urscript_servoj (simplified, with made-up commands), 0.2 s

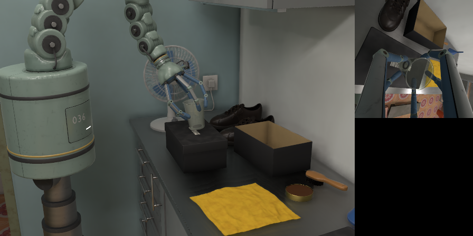R joints -55 14 0 33 65 -12 65, 436 258 175, 61 -4 -79, 18 -97 19, 64, tips 0 -38 191, 38 -12 191, 23 32 191, -21 29 191, -41 -13 191. Torso joints 294. Camera 1011 -1049 608, -42 85 -30, 90 43 -3
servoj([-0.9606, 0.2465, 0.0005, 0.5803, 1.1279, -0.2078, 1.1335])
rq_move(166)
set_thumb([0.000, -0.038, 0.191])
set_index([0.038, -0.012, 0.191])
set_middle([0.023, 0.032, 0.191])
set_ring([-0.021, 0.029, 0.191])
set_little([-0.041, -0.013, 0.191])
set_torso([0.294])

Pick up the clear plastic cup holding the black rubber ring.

servoj([-0.9168, 0.2288, -0.0435, 0.5724, 1.1754, -0.1777, 1.0482])
rq_move(186)
set_thumb([0.000, -0.030, 0.190])
set_index([0.028, -0.009, 0.189])
set_middle([0.018, 0.025, 0.189])
set_ring([-0.015, 0.021, 0.189])
set_little([-0.031, -0.010, 0.190])
